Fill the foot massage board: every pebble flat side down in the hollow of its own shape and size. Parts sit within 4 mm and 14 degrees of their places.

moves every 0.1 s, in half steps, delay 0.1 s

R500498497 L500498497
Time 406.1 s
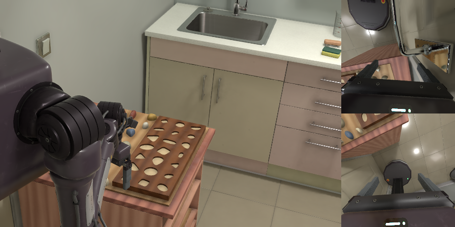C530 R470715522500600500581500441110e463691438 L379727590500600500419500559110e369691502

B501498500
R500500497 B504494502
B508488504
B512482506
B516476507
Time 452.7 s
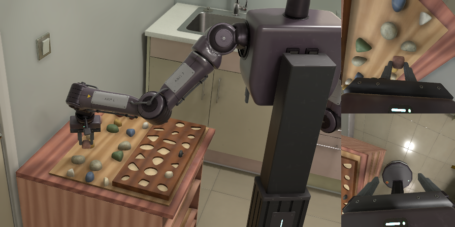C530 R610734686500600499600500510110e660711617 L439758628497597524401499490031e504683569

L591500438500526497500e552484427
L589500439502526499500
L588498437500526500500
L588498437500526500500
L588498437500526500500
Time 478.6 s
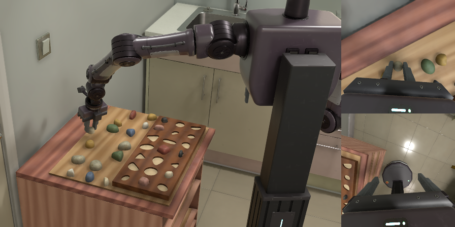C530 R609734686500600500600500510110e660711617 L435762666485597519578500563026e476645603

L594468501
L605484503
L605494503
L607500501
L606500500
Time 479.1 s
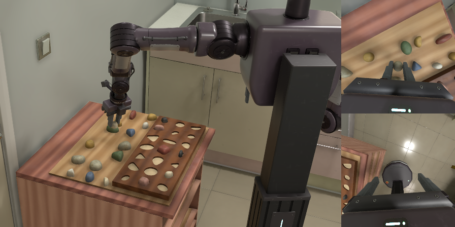C530 R610734686500600500600500510110e660711617 L463758666485597519578500563026e475637600

L607498501
L606498504
L606498504
L607498501
L607498501
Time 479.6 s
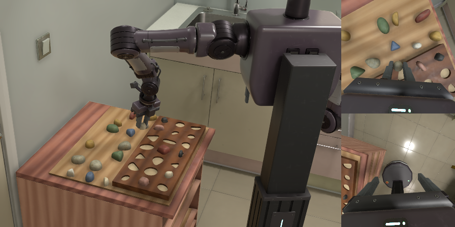C530 R610734686500600500600500510110e660711617 L492758667485597519578500563026e475642601

L605498503e506544528
L605498503
L606498504
L607500501
L602498502
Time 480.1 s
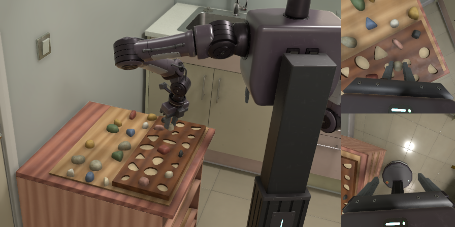C530 R610734686500600500600500510110e660711617 L521758667485597519578500563026e478657610

L591500501
L574504501
L547512499
L526514498
L512510496
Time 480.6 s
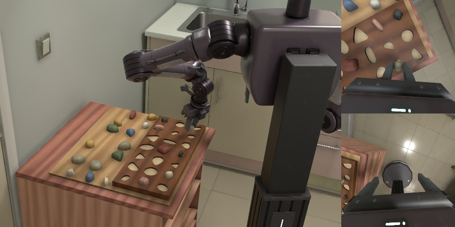C530 R610734686500600500600500510110e660711617 L537760668485597519578500563026e484669618

hold
hold
L502498499
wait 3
L501500502
hold
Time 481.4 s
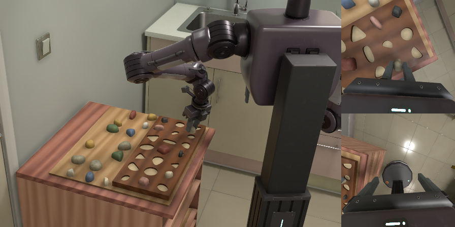C530 R610734686500600500600500510110e660711617 L538761668485597519578500563026e485670618

hold
hold
L500510497
L499522498
L502524499
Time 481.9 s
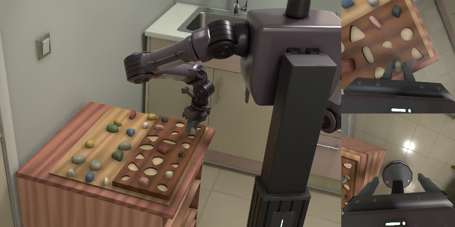C530 R610734686500600500600500510110e660711617 L537764668485597519578500563026e485671618

L502520499
L502514499
L503510498500498500510
L503504498500498500508
L502500499
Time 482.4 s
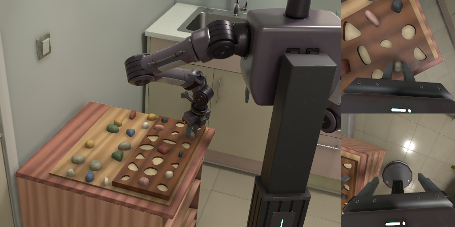C530 R609734686500600500600500510110e660711617 L537768668485597519577500564026e486672618

hold
hold
hold
hold
hold
hold
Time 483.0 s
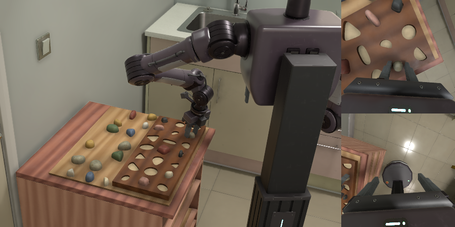C530 R610734686500600500600500510110e660711617 L537768668485597519577500564034e486672618

hold
hold
L502482499
L496466501501502502500
L475464517501508502500
L450470533500514500503
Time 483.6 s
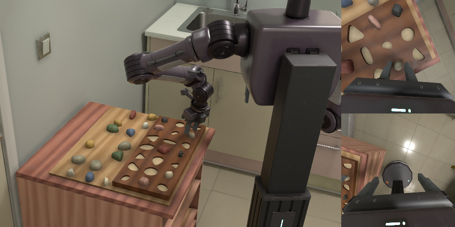C530 R610734686500600500600500510110e660711617 L536763669485597520578500562034e485671618

L429484549498524501500
L418494558500532500500
L413498561500536500500
L412498560500538500500
L414496558500538500500
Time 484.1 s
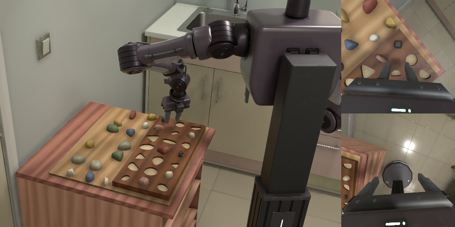C530 R609734686500600500600500510110e660711617 L515761684490597522592500539037e480660615

L414496558500538500500
L415498560503538500500
L415498560503538500500
L414498558500540500500
L417498559500538500500
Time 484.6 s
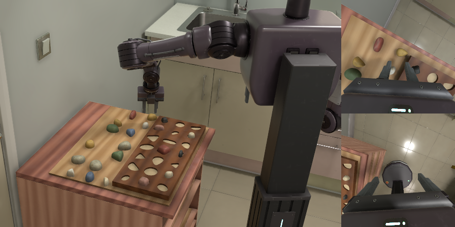C530 R609734686500600500600500510110e660711617 L491761701499597524600499504037e480658618

L428502550501536502500
L442508539500532503500
L464514522500522503500
L484516509501514502500
L494508502
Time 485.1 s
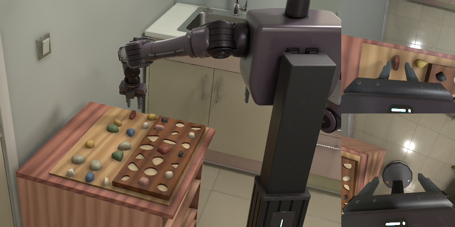C530 R610734686500600500600500510110e661711617 L475764713506597523597500475037e486663631

L499500498501502502500
L502498496
hold
L503500498
L502512499500498500500
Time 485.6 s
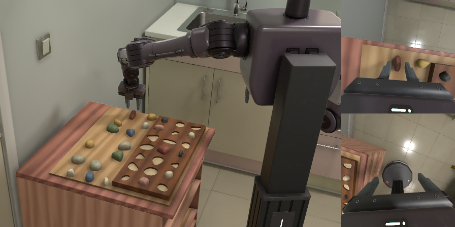C530 R610734686500600500600500510110e661711617 L475765713506597524597500474037e486663631

L502524496
L502528496
L502522499
L503516498
L503510498500500500479
